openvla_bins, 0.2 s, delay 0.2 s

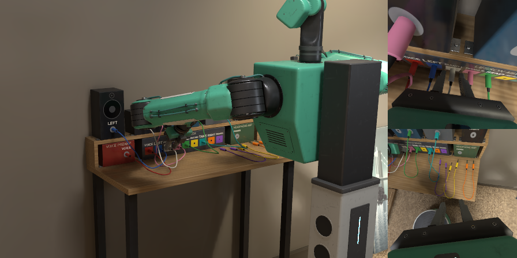R 423 -131 2202, -38 79 48, 60 -18 78, 34. L -102 78 2272, -37 64 68, 82 -12 56, 33. Base. Camera 632, 1 -97 -22

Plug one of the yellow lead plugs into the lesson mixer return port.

107 144 155 132 139 133 78 140 107 106 128 128 128 80 128 128 128
